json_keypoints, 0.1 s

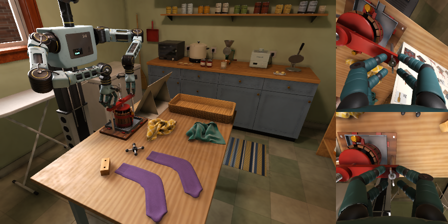R 383 -122 226, 0 0 -100, 0 -100 0, 20, tips 18 -21 130, 19 16 129, -19 19 129, -19 -16 129. L 389 112 228, 0 0 -100, -47 88 0, 21, tips 19 19 129, 19 -18 129, -19 -17 129, -19 19 129. Base. Camera 1124 -940 725, -35 81 -47, 92 39 0
{"right": {"points": [383.4, -122.4, 346.2, 383.3, -102.2, 226.2, 383.2, -142.5, 226.2], "thumb": [18.4, -20.5, 129.5], "index": [18.6, 15.9, 128.7], "middle": [-18.6, 18.9, 129.3], "ring": [-18.6, -16.4, 128.5]}, "left": {"points": [389.4, 112.1, 348.0, 379.7, 130.2, 228.0, 398.8, 94.3, 228.0], "thumb": [18.8, 19.1, 129.0], "index": [18.6, -17.8, 129.2], "middle": [-18.6, -16.9, 128.6], "ring": [-18.6, 18.5, 129.4]}, "base": [0.0, 0.0, 0.000]}

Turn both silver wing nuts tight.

{"right": {"points": [383.3, -122.4, 346.3, 383.0, -96.8, 226.3, 383.0, -148.0, 226.3], "thumb": [18.4, -23.7, 131.2], "index": [18.6, 23.3, 130.4], "middle": [-18.6, 23.8, 130.6], "ring": [-18.6, -23.5, 130.8]}, "left": {"points": [389.2, 112.3, 347.8, 377.1, 134.8, 227.8, 400.9, 90.1, 227.7], "thumb": [18.8, 23.5, 130.6], "index": [18.6, -23.4, 130.9], "middle": [-18.6, -23.4, 130.4], "ring": [-18.6, 24.7, 130.6]}}
